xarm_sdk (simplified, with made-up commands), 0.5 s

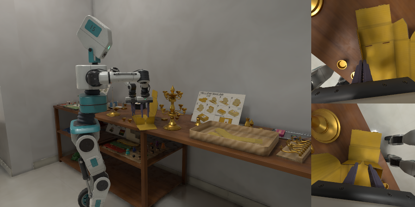R 461 13 81, 1 0 -100, -99 16 -1, 39. L 406 195 59, 3 0 -100, 98 -17 3, 3. Base. Camera -58 -1588 483, 35 92 -17, 93 -36 0
right.set_servo_cartesian([460.8, 12.9, 81.0, -179.7, 0.3, -99.0])
right.set_gripper_position(259)
left.set_servo_cartesian([406.4, 195.4, 59.2, 178.3, -0.2, 80.2])
left.set_gripper_position(20)
base.move(0.0, 0.0, 0.0)

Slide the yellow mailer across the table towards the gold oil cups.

right.set_servo_cartesian([449.3, -25.7, 79.0, -180.2, 0.0, -104.0])
right.set_gripper_position(261)
left.set_servo_cartesian([408.7, 160.3, 58.2, 178.9, -0.1, 73.4])
left.set_gripper_position(4)
